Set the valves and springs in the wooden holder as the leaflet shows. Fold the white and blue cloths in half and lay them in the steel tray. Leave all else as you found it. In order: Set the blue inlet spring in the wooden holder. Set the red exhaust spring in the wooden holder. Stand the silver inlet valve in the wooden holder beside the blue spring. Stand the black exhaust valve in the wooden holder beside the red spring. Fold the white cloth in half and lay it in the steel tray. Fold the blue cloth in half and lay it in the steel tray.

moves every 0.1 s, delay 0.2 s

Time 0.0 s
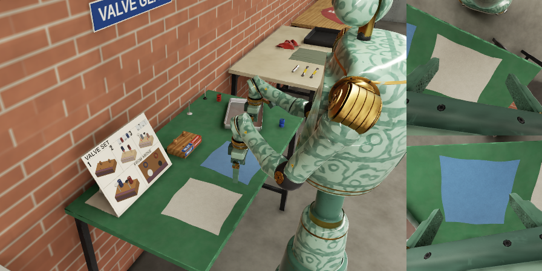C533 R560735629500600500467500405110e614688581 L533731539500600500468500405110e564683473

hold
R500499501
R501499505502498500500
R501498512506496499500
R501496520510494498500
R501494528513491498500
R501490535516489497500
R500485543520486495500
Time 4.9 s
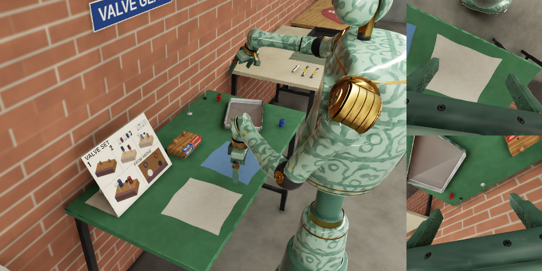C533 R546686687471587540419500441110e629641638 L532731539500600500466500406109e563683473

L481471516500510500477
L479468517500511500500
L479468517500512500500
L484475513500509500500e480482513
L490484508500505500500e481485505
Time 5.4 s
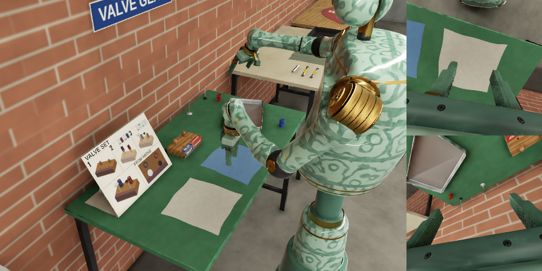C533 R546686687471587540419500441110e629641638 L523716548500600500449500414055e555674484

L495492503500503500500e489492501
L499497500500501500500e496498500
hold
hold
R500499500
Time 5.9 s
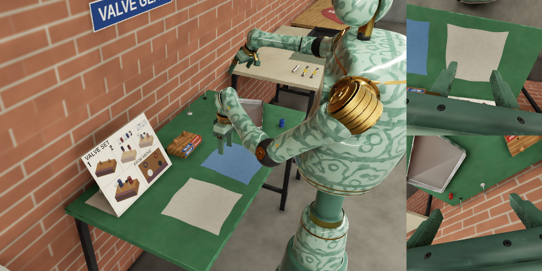C533 R546686687471587540419500441110e629641638 L520711550500600500444500417055e550670485

B501497498
B503492494
B504487489
B506482484
B507476480
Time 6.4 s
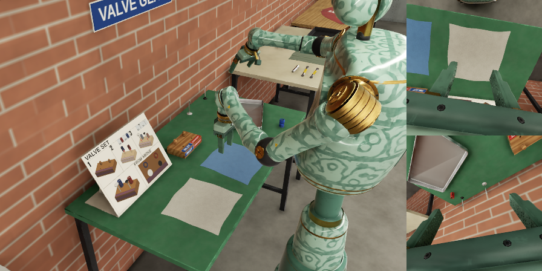C533 R551686693472587541418500443110e631641641 L521711556500600500442500418055e550670490

B509471477
B510467473
L500500501 B511463469
B513458466
B514454463
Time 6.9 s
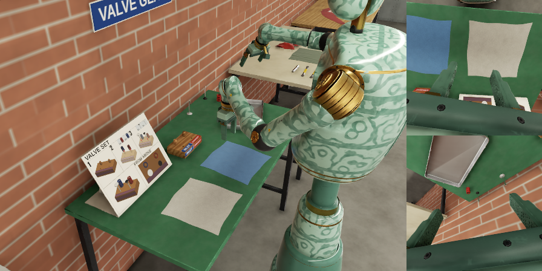C533 R569686715476587544413500451110e645641656 L527711581500600500435500424055e549670514

B514452460
B514449458
B515447457
B516445455
B516444454
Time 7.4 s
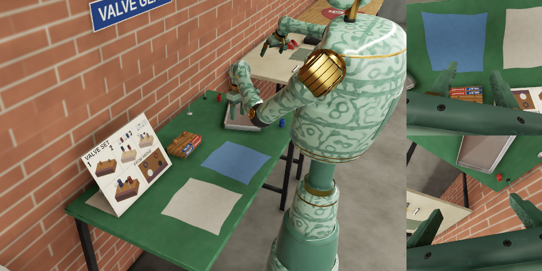C533 R609686751483587547406500466110e671641678 L544711627500600500423500436055e554670552

B516444454
B516444454
B516445455
B516446456
B515448457
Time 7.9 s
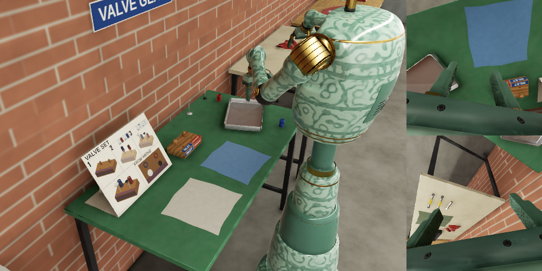C533 R650686778491587549402500482110e703641697 L567711666500600500414500449055e566670594

B514450459
B514453462
B513457465
B512461468
B511465471
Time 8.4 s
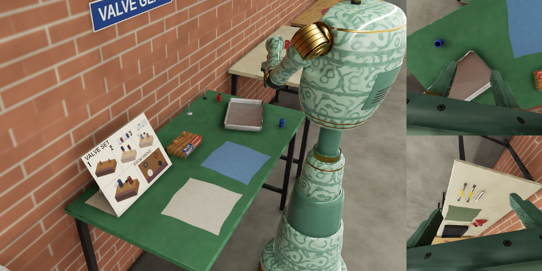C533 R694686797498587550400500497110e734641709 L595711699500600500407500463055e583670628

B509469474
B508474478
B507479483
B505484488
B503490492
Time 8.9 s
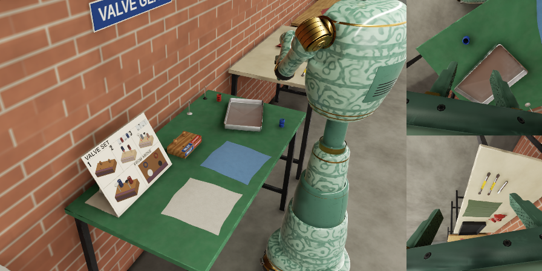C533 R723686806503587550400500507110e753641714 L615711718500600500404500472055e595670648

hold
hold
hold
hold
hold
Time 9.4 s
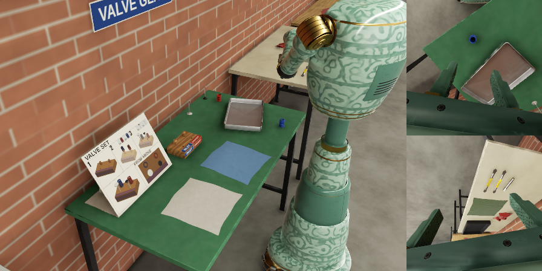C533 R726686806504587550400500508110e756641714 L616711719500600500404500473055e597670650

hold
R500501499 L500501499
R499505499e500506500 L499505499e500506500
R499510499e500511500 L499511499e500512500
R500515500e500516500 L500515500e500516500
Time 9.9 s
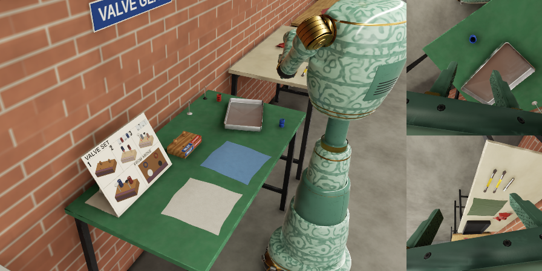C533 R726688806504587550400500508110e756642714 L616713719500600500404500473055e597671650

R501518500e500518500 L501518500e500518500
R500523500e500520500 L501523500e499520500
R500525500e500521500 L500525500e499521500
R500522499e500521500 L499522500e500521500
R500519499e501519500 L500519499e500521500
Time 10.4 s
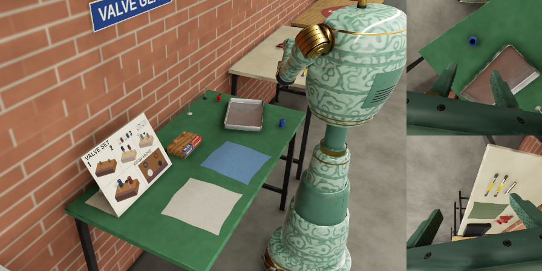C533 R726699806504587550400500508110e756652714 L616724719500600500404500473055e597682650

R500518499e501519501 L500519499e500521500
R500519500e500520501 L500520499e500521500
R500519500e500519501 L500519500e500520501
R500519500e501519501 L500519500e500520501
R500518499e501519500 L500519500e500521501
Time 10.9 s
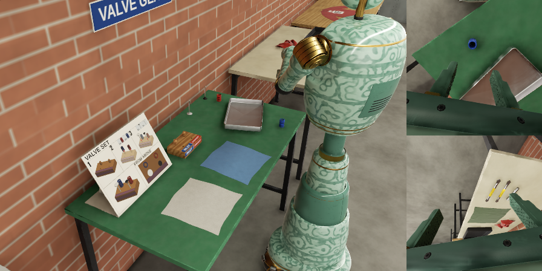C533 R726711806504587550400500508110e756663715 L616736719500600500404500473055e597693650

R500520499e501520501 L500520499e500522500
R500520500e501519501 L500519499e500522500
R500520500e501519501 L500520500e499521501
R500520499e501519501 L500521500e499521501
R500519499e501519501 L500520499e500521500
